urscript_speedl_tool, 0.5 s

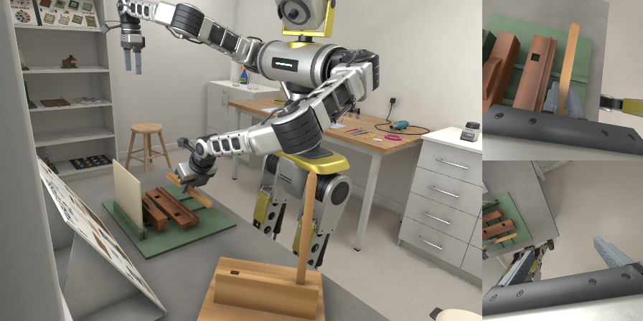R -387 136 1243, 0 100 0, -55 0 84, 110. L -143 451 929, -36 82 45, 78 0 62, 15. Base. Camera 525, 2 35 94, 100 -5 0

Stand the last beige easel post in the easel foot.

speedl(in_tool([0.000, 0.000, 0.000, 0.00, 0.00, 0.00]), a=5) # right
rq_move(0) # right
speedl(in_tool([-0.008, -0.010, -0.053, 0.00, -0.05, -0.16]), a=5) # left
rq_move(239) # left
set_base([0.000, 0.000, 0.000])
